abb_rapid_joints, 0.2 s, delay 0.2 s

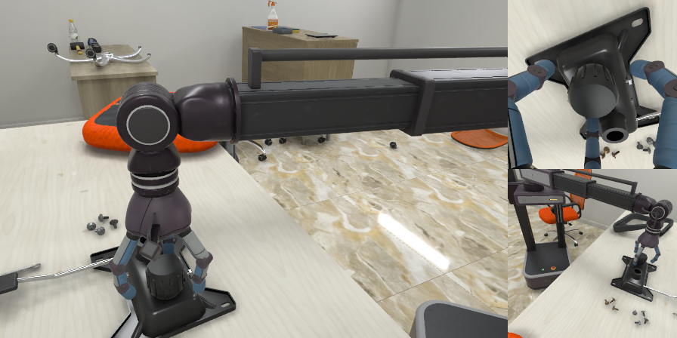R joints -35 230 231 0 -90 37, 789 514 71, 0 0 -100, 100 -4 0, 94, tips 0 -55 147, 47 28 147, -47 28 147. Torso joints 587. Camera 538 856 452, 29 -85 -45, -94 -33 3
MoveAbsJ [-34.8,229.7,230.5,0.1,-90.1,37.3], vmax, fine, tool0;
g_MoveTo 94.1;
Set_thumb [0.0,-55.3,146.6];
Set_index [47.5,27.8,147.0];
Set_middle [-47.3,27.8,147.0];
Set_torso [587.1];

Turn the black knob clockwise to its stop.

g_MoveTo 95.5;
Set_thumb [0.0,-55.3,146.5];
Set_index [48.2,28.4,147.0];
Set_middle [-47.9,28.3,146.9];
Set_torso [621.2];
